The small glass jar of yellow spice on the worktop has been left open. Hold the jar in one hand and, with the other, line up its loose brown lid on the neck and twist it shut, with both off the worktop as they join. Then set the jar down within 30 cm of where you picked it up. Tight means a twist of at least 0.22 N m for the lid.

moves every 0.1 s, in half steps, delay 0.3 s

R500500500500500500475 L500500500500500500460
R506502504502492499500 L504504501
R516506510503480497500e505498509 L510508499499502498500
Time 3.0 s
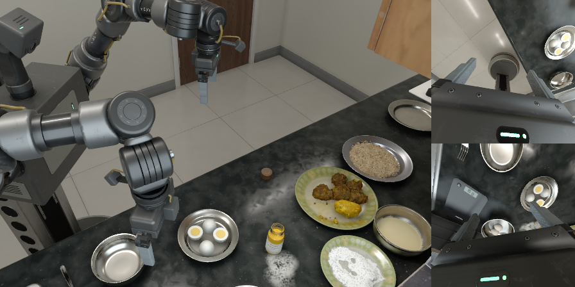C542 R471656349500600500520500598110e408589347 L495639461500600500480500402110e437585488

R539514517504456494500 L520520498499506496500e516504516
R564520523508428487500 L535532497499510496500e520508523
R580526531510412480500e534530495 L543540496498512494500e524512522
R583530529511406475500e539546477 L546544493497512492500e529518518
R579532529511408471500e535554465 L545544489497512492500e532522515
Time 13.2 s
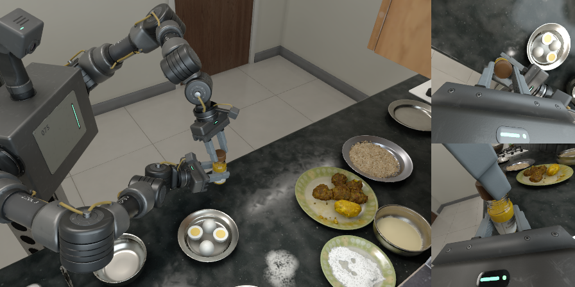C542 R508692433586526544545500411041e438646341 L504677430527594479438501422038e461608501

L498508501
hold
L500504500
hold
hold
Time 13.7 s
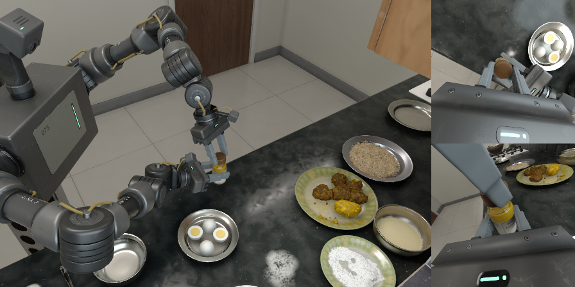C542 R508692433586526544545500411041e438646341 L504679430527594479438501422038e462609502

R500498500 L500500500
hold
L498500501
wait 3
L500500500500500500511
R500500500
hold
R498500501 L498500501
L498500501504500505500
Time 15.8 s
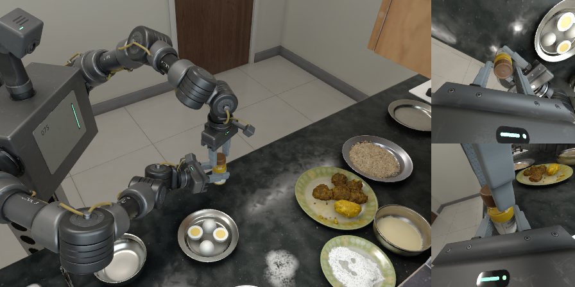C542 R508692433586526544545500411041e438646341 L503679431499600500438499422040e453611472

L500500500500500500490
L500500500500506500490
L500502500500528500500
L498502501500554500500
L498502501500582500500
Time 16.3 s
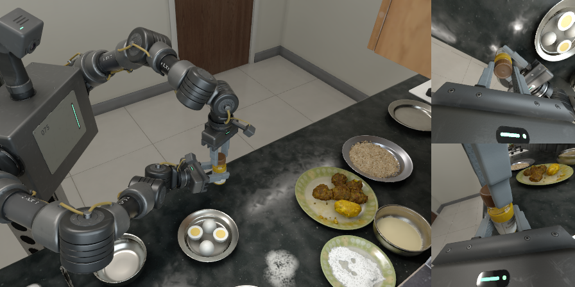C542 R508692433586526544545500411041e438646341 L503679430499600500437499423038e453611472

L500502500500600500500
L500502500500612500500
L500502500499616498500
L498500501499618498500e494488506
L498502501500618500500
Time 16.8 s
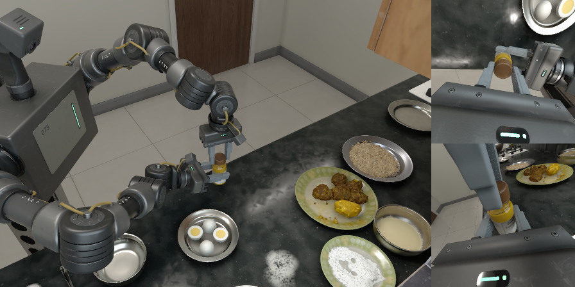C542 R508692433586526543545500411041e438646341 L503680431499600501402499483038e451607473

L500502500498616501500e501500504
L500502500498616501500e506502504
L500502500498618501500e506504504
L500502500498618501500e504500505
L500502500498618501500e504502507
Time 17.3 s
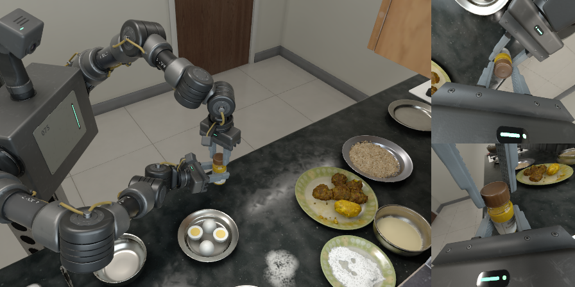C542 R508692433586526543545500411041e438646341 L503680431500600501443499582038e450605474

L500500500498618501500e504500507
L500502500498618501500e504500507
L500502500498620501500e506502506
L500502500498618501500e506502504
L499502498499616503500e503502503
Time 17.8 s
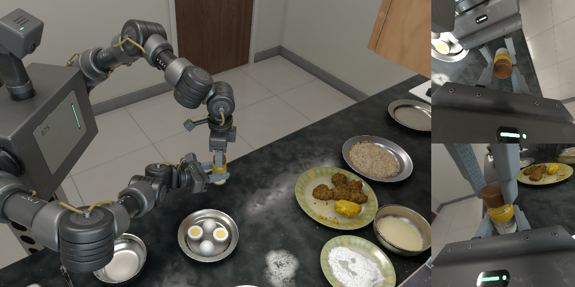C542 R508692433586527543545500411041e438645341 L504680431501600501532499595038e450605474

L497502499499618503500e501500504
L497500499499616503500e501500504
L498500501499608503500e505504503
L498502501499596503500e504504501
L498502501501580502500
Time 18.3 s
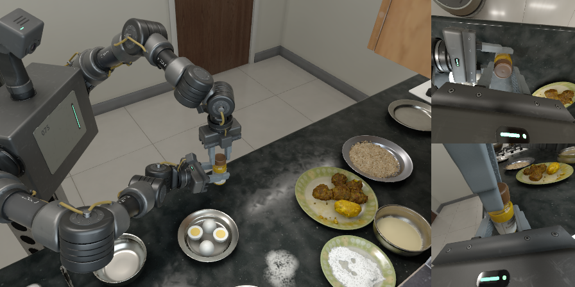C542 R508692432586527543545500411041e438645341 L504680430501600500598499522038e450605475

L498502501501564502500e502504499
L498500501501548502500
L498502501499540503500
L498502501501534502500
L498502501501528502500e501504497
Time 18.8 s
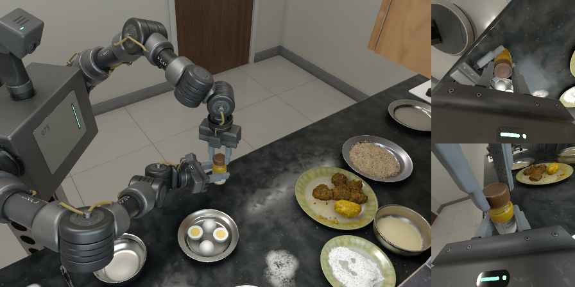C542 R508692432586527543544501410041e438646341 L503680430501600499591499458038e450605475

R500498500500500500500 L500500500500490500500
L500500500
hold
hold
hold
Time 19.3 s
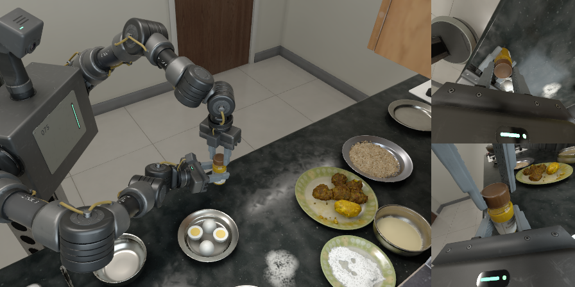C542 R508692433586527544545501411041e438646341 L504680430501600499587499450038e451605475

L498500501500496500524
hold
L500500500
R498500501
hold
hold
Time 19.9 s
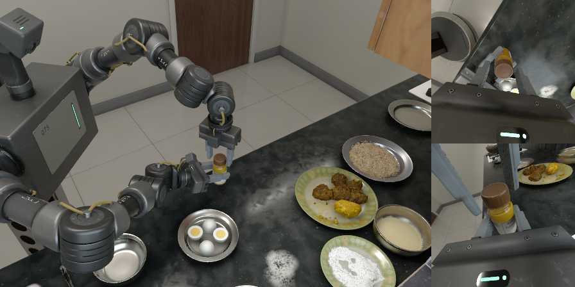C542 R508692432586527543544501410041e438645342 L504680430501600499587499452062e451605475

R498504501 L498494501
R498512501 L498482501
R498522501 L494462508
R498534501499500498500 L487440519
R498536501 L475434533
R498530501 L467446547
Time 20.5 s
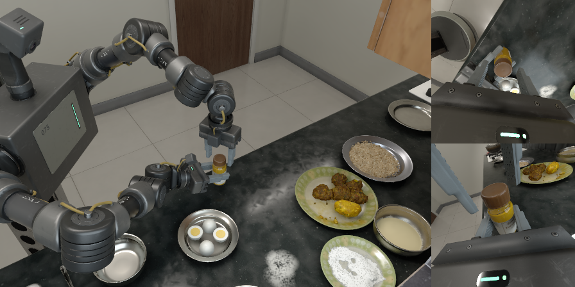C542 R508694433586527543544501410041e439648342 L503678431500600499588499452062e449604475

R498518501 L463466552
R499512503 L468482549
R500506500500500500519 L474492536
L482498523
L491500511
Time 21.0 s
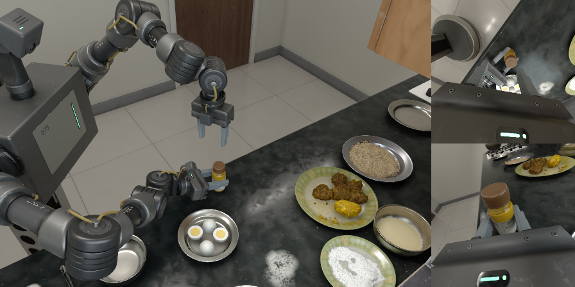C542 R507701433587526543544500410041e439654342 L497666440501600499588499452062e445592488

L497500505
hold
hold
hold
hold
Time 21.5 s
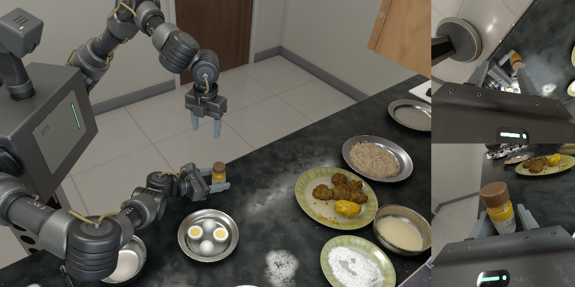C542 R507702433587526543544500410060e439654342 L494665445501600499588499452062e444590493

hold
R490498495500500500515
R477492489
R455480479e482482472
R438468472e474476465
R435456469e469466458
R443450473e470458466
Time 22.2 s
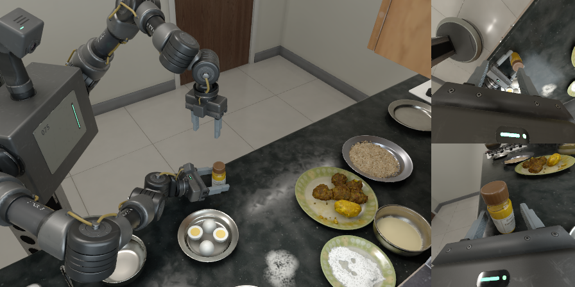C542 R503700430587526543544500410075e438653339 L494665445500600499588499452062e444590492

R457452478e474452473
R468460485e480452483
R480472492e487462494
R488482496e492474496
Re496486501
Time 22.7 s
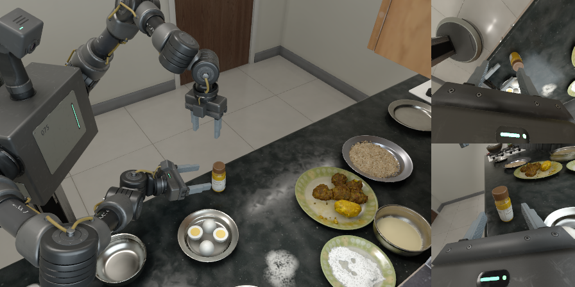C542 R490690424587526543544500410075e431643330 L493665445500600499588499452062e444590492

hold
hold
hold
hold
hold
